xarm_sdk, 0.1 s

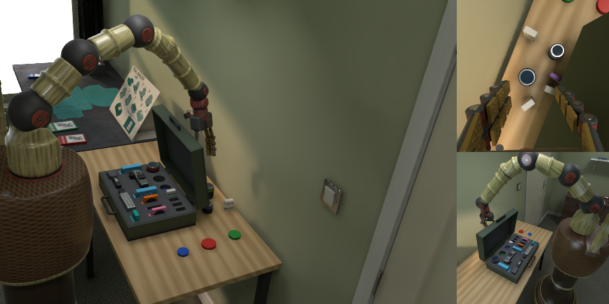R 741 80 213, 6 -23 -97, -95 -30 1, 69. Base. Camera -272 -1371 1209, 54 69 -48, 82 -57 10
arm.set_servo_cartesian([741.5, 79.8, 212.8, 179.5, -13.7, -72.2])
arm.set_gripper_position(442)
base.move(0.0, 0.0, 0.0)

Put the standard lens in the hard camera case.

arm.set_servo_cartesian([752.5, 80.7, 155.4, 179.8, -14.8, -77.4])
base.move(0.0, 0.2, 0.0)
